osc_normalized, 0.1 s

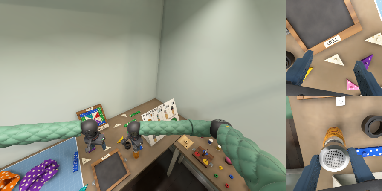R 529 107 939, 0 0 -100, 63 77 0, 47. L 469 349 992, 0 0 -100, 0 100 0, 70. Base. Camera 151 15 1645, 83 8 -55, 10 -100 0

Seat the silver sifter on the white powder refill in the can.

[0.000, 0.001, -0.028, 0.000, 0.000, 0.000, 0.21, 0.000, 0.000, 0.000, 0.000, 0.000, 0.000, -0.28, 0.000, 0.000, 0.000]
